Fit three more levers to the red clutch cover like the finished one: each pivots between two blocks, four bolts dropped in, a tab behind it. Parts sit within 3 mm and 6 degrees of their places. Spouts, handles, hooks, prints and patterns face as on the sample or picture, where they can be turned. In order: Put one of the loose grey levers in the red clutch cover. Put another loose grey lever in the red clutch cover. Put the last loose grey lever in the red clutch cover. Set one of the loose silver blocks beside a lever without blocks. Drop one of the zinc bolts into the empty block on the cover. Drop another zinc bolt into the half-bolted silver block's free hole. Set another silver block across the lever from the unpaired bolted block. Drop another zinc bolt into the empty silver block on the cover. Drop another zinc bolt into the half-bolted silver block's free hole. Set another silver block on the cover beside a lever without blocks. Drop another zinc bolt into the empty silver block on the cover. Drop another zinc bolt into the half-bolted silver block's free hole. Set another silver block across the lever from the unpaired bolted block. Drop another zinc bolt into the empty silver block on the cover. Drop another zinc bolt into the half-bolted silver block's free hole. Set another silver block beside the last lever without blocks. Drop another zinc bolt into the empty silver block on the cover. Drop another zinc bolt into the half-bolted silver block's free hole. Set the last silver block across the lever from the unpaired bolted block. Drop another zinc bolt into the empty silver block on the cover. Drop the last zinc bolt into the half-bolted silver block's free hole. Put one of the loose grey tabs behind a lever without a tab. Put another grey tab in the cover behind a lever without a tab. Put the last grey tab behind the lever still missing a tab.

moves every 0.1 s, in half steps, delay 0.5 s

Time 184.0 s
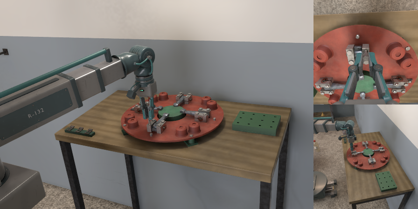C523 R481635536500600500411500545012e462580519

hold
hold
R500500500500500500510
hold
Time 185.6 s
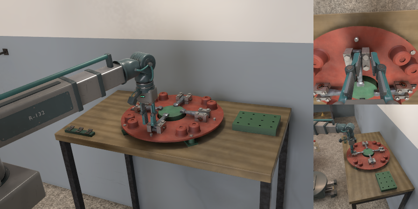C523 R481640536500600500411500545022e462585519

R331500547496500502500
R323500549496500502500
R320502550496500502500
R321510548496500502500
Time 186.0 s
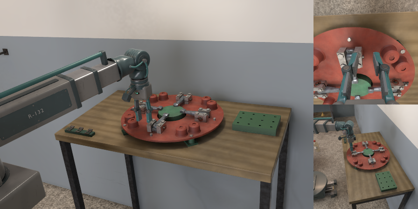C523 R474637538500600500411500545032e457582520

R331532547496500502500
R349556541498500503500
R387566531498500503500
R428562520
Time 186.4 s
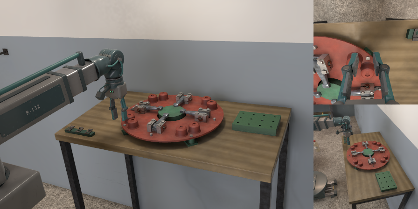C523 R448637545500600498411501545032e437582526

R463544511
hold
hold
R500502500
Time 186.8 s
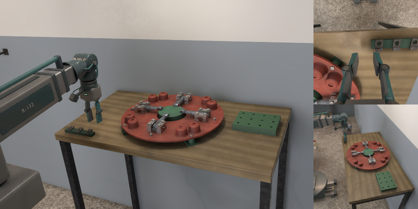C523 R423642552499600496411501545032e415585531

hold
hold
R500508500
R500516500
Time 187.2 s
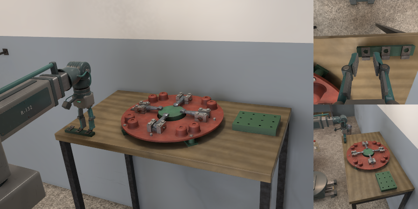C523 R416648554498600495411500545032e408592534

R501524498
R499524497
R499518497
hold
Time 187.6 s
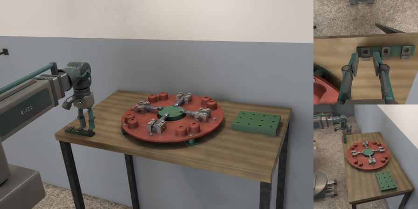C523 R416648554498600495411500545032e408592533

hold
hold
R500500500500500500478
hold
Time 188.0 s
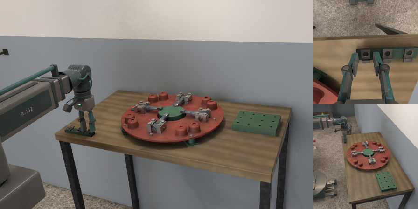C523 R416652554498600495411500545032e408594533

hold
hold
hold
hold
hold
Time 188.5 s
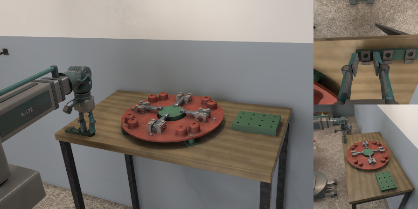C523 R416653554498600495411500545032e408595533

hold
hold
hold
R502480501
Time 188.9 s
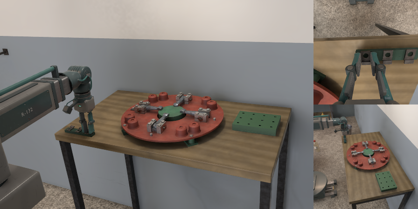C523 R416653554498600495411500545020e408595533

R505458499
R528428488
R555412477
R597420461
R627442449
R648468441
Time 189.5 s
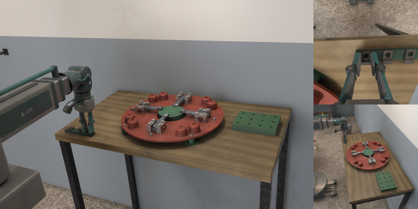C523 R416652554498600495411500545020e408595533

R660484436
R661494434
R664498434
R664500434
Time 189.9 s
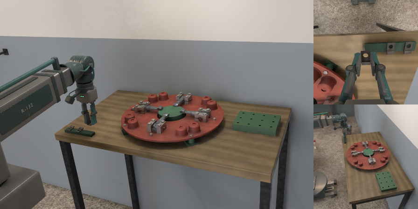C523 R423641551498600496411500545020e414585531

R661502434
R648504441
R625506448
R588516464
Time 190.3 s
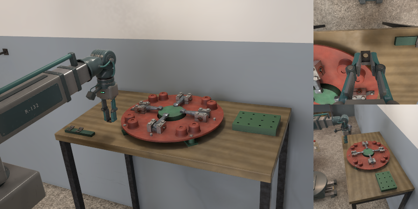C523 R446636542497600496411499545020e433582524

R553524477
hold
R509514496
hold
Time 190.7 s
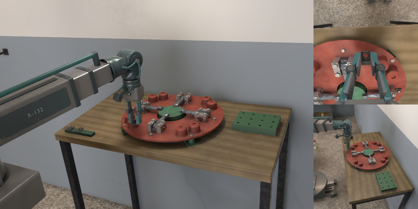C523 R471636532497600496411499545020e454582517

R500502500
hold
hold
R500506500
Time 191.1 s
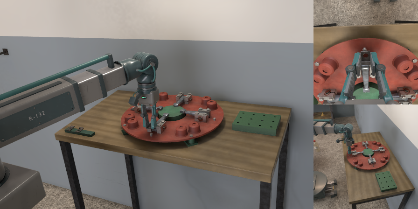C523 R482639527497600495411500545020e464584514

R500512500
R500522500
R500528500
R500530500
R502526501
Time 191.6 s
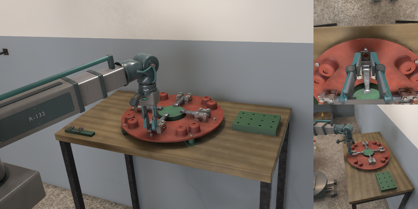C523 R482640527498600495411500545020e464585514

R500522500
R500518500
R500514500
hold
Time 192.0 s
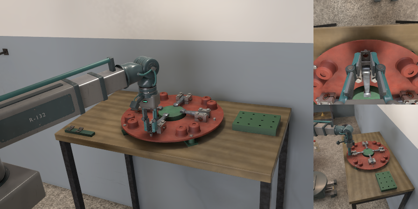C523 R482643527498600495411500545020e464587514

hold
hold
R500500500500500500510
hold
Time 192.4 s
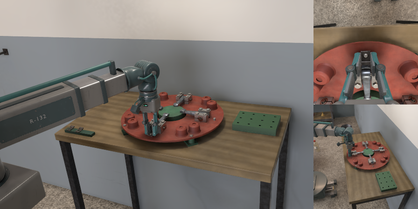C523 R482647527498600495411500545020e464590514

hold
hold
hold
hold
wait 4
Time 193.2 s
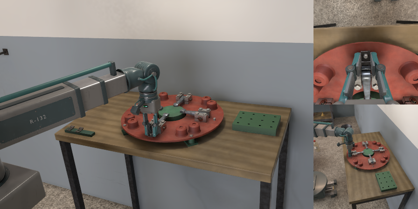C523 R482647527498600495411500545020e464591514

R500478500
R499458502
R494440503
R479440508500500500503
R445454523500500500503
R406474538500500500503
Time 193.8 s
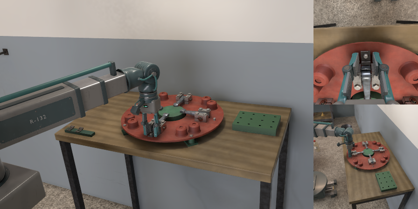C523 R482647527498600495411500545030e464591514

R369488553
R348498562
R336500566
R331500571
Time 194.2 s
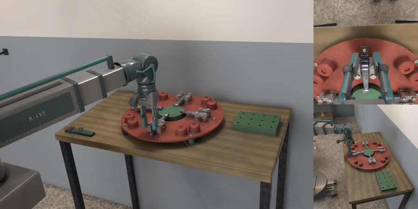C523 R481639528498600495411500545030e463585515

R330500570
R329500571
R330504570
R331510571
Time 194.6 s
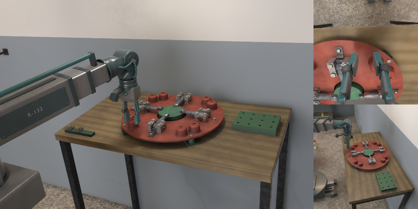C523 R462637536498600495411501545033e449582520

R341534567
R356556560
R394566542
R433562528
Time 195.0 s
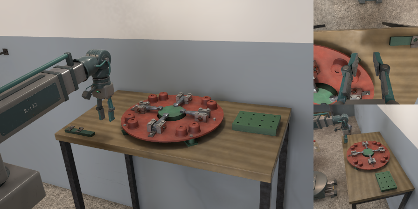C523 R436637547499600495411501545033e426582527

R467542513
R487524506
hold
hold
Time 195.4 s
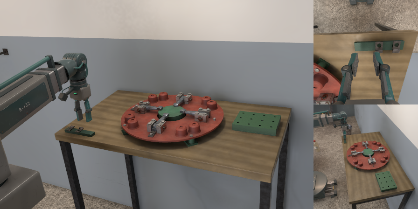C523 R412642557499600495410501545033e406585535

hold
hold
R500508500
R498516499
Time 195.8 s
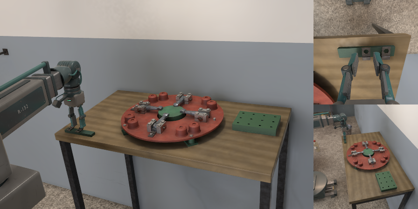C523 R406648559498600495411501545033e400592538

R498522499
R498524499
R500518500
R500512500
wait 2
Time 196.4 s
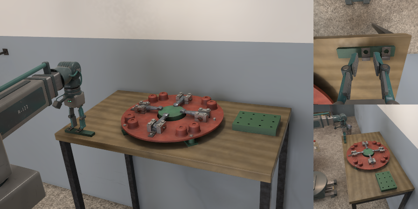C523 R406649559498600495411500545033e400593538

hold
R500500500500500500477
hold
hold
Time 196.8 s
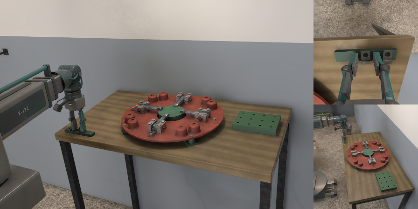C523 R406652559498600495411500545033e400595538

hold
hold
hold
hold
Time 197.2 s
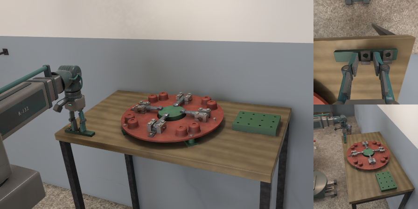C523 R406653559498600495411500545029e399595538

hold
R500480500
R505458499500498500500
R530428497500492500500
